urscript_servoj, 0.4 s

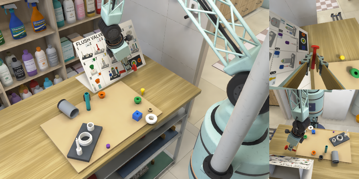R joints -6 48 120 -69 26 -3, 713 -67 106, 8 -40 -91, -96 21 -18, 13. Torso joints 284. Camera -122 676 946, 53 -52 -67, -68 -74 3
servoj([-0.1043, 0.8374, 2.0867, -1.2069, 0.4525, -0.0585])
rq_move(236)
set_torso([0.284])

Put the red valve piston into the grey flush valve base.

servoj([-0.0751, 0.7351, 2.2242, -1.1697, 0.1302, -0.1783])
rq_move(255)
